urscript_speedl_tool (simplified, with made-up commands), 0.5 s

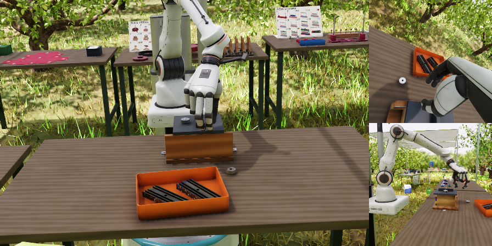R 62 508 1394, -1 100 1, -38 1 -93, 48, tips 21 32 176, 34 101 178, 9 101 178, -14 57 94, -30 55 85. Base. Camera 667, -2 34 94, 100 5 0

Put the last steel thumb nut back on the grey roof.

speedl(in_tool([0.120, 0.075, 0.096, 0.01, 0.00, -0.72]), a=5)
rq_move(165)
set_thumb([0.000, 0.000, 0.000])
set_index([0.000, 0.000, 0.000])
set_middle([0.000, 0.000, 0.000])
set_ring([0.000, 0.000, 0.000])
set_little([0.000, 0.000, 0.000])
set_base([0.000, 0.000, 0.000])
